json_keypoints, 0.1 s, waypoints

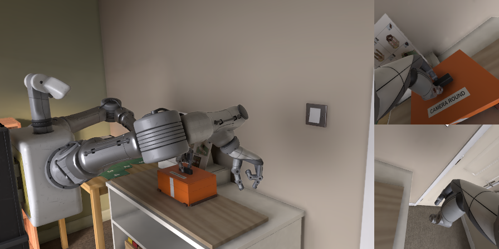R 549 -480 234, 0 0 -100, 87 -49 0, 16, tips 15 28 134, 16 74 135, 7 47 81, -11 44 71. L 650 -3 138, 1 0 -100, -100 1 -1, 3, tips 16 -37 134, 17 -63 135, 7 -49 68, -11 -47 60. Base. Camera -212 -1167 665, 59 78 -21, 79 -61 -4
{"right": {"points": [549.6, -479.3, 354.5, 533.2, -470.8, 234.5, 565.0, -488.5, 234.4], "thumb": [14.8, 27.8, 134.0], "index": [16.5, 73.5, 135.3], "middle": [6.5, 47.2, 80.7], "ring": [-10.7, 43.5, 71.3]}, "left": {"points": [648.7, -2.9, 258.1, 637.8, -2.9, 138.0, 661.2, -3.1, 138.2], "thumb": [16.3, -36.6, 133.5], "index": [17.1, -63.5, 134.5], "middle": [7.4, -48.9, 68.0], "ring": [-10.7, -46.9, 60.3]}, "base": [0.0, 0.0, 0.000]}

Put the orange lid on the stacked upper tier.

{"right": {"points": [549.2, -479.2, 354.8, 532.7, -470.6, 234.8, 564.7, -488.4, 234.7], "thumb": [14.5, 27.6, 134.0], "index": [16.2, 74.0, 135.4], "middle": [6.4, 47.1, 80.7], "ring": [-10.7, 43.5, 71.8]}, "left": {"points": [648.5, -4.2, 256.4, 639.3, -3.4, 136.3, 659.3, -3.3, 136.5], "thumb": [19.9, -67.3, 120.1], "index": [23.1, -34.6, 120.3], "middle": [7.3, -48.9, 68.0], "ring": [-10.6, -46.9, 60.3]}, "base": [0.5, -0.2, 0.000]}
